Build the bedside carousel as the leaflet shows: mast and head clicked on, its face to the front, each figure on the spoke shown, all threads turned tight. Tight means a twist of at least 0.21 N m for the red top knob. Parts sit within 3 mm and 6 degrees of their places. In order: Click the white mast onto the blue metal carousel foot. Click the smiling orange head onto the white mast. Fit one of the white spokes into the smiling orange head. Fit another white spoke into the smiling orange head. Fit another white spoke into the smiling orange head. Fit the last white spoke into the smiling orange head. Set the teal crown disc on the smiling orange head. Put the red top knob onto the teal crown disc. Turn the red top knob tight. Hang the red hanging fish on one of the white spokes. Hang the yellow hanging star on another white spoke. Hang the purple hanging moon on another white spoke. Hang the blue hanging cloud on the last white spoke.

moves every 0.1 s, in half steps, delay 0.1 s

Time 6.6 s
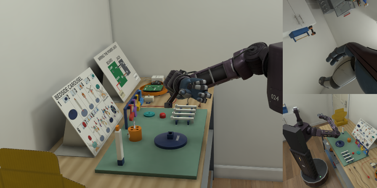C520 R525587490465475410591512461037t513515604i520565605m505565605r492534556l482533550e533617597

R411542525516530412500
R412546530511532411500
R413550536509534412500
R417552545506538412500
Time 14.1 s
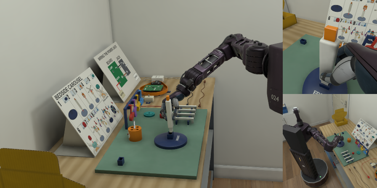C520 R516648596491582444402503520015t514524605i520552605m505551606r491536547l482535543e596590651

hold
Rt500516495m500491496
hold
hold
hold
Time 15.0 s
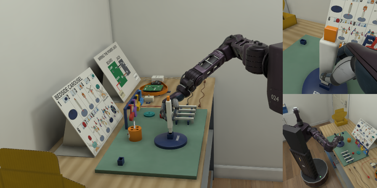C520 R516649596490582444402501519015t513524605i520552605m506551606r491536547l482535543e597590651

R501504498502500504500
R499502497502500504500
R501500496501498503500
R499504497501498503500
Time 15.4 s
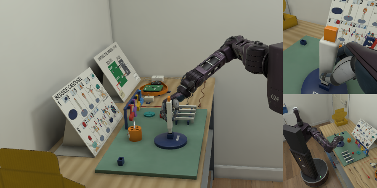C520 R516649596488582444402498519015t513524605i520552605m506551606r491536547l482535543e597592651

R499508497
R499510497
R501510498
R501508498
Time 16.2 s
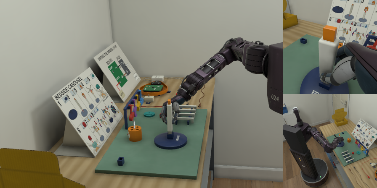C520 R516653596488582444402497518015t513524605i520552605m506551606r491536547l482535543e597594651

R499508497
R499504497
R501502498
hold
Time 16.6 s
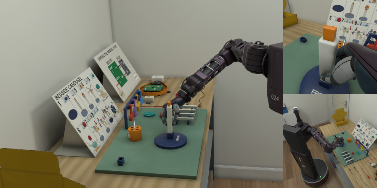C520 R516654596488582444402497518015t513524605i520552605m506551606r491536547l482535543e597595651

hold
hold
R499508497t501522492i499490497m498488495
R499514497t502525490i499488496m498487494
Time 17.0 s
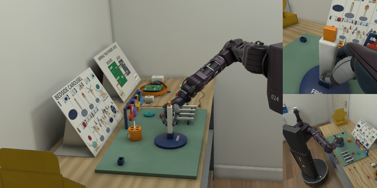C520 R516655596487582444402497518015t513524605i520552605m506551606r491536547l482535543e597595651

R499518497t502525490
R501522498t501525490
R501522498i497488495
hold
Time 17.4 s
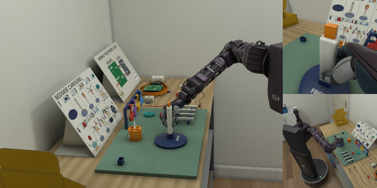C520 R516656596487582444402496518014t515525604i521552605m504551606r491536547l482535543e597597651

hold
hold
R499510497
R499502497
R499496497
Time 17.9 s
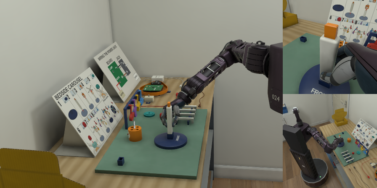C520 R516656596487582444402497518014t515525604i520552605m504551606r491536547l482535543e597596651

R499492497
R501492496
hold
Rt503525490m500486493
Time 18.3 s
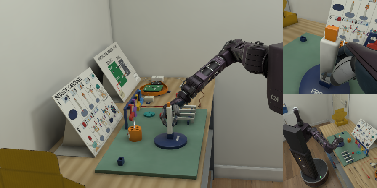C520 R516655596488582445402497518014t513525604i519552605m504552606r491536547l482535543e597596651

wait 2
R499496497t502513496i499494498m501492497
Rt501500500i501500500m501500500
R499498497t500498500i500502500m500502500
Rt500497500i500504500m499504500
Rt500491500i500511500m499512499r500500501l500500501
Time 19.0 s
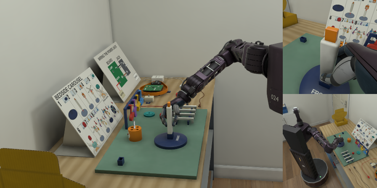C520 R516655596487582444402497518018t513522605i520553605m504553606r491536547l482535543e597596651

Rt500490500m501512499r501497503l500498504
Rt500494500m502508499r500498505l500499503
Rr500499503l501498503
R501500498m501500500r500500502l501499504
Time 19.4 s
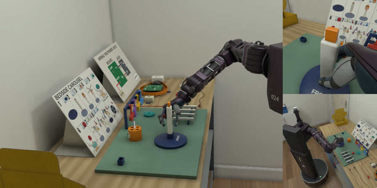C520 R516655596487582444402497518038t512514604i520564605m504565605r492534550l481533545e597596651

R502492504t500497500i500503500m500503500r500500502
R503476514e511476502
R505464525503502499500t500495500i500506500m500505500r500500502
R504458534504506498500t500496500r500500502
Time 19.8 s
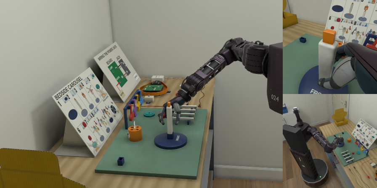C520 R516653597488582444402497518042t512512604i520566605m505567605r492534553l482532549e598593651

R494460549509516497500t500494500i500506500m500506500
R476466571521532495500l500500501
R455478581529544488500t500494500i500506500m500506500r500500501
R432490572533552483500
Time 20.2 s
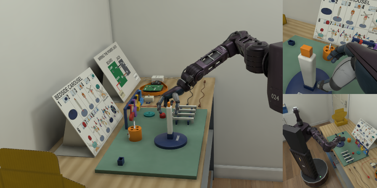C520 R516646606485585450403498526053t512507604i520572605m505572605r492534555l482532549e602587651

R412502545533556479500t500494500i500506500m500506500
R396510512534560477500
R408512486528550480500t500494500i500506500m500506500
R439506476519532486500i500504500
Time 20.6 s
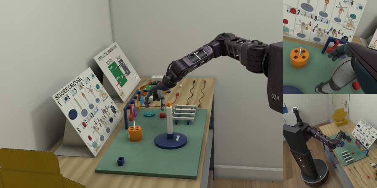C520 R499645620484597480422501563068t512499605i520580605m505580605r492534555l482532550e581588649

R470504477511520491500
R480504479508514496500
R479506481506512494500
R478506483507512493500
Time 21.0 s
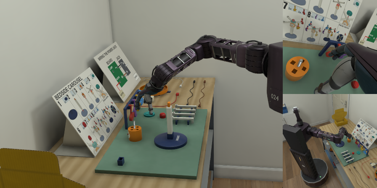C520 R490646617490599490434501575076t512495605i520584605m505584605r492534555l482532550e563587642

R478510478506512492500
R480512472503510492500
R478506476504512493500
R470506473507516493500
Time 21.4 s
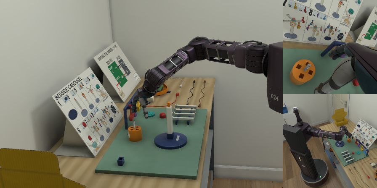C520 R485649612495600495442501581076t512495605i520584605m505584605r492534555l482532550e554587636

R466512465508518491500
R476522472506512494500
R490528486
R501518498
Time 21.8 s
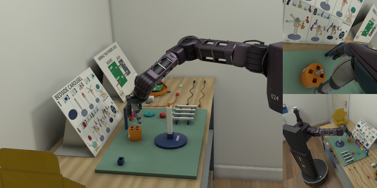C520 R479652607500600500451500587076t512495605i520584605m505584605r492534555l482532550e542584625

R503504499500500500500
hold
hold
hold
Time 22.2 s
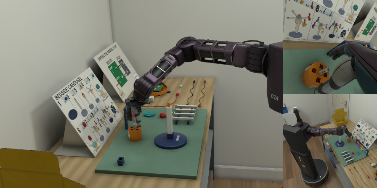C520 R479654607500600500451500587076t512495605i520584605m505584605r492534555l482532550e541584624

hold
hold
R503498499
hold
R503496499
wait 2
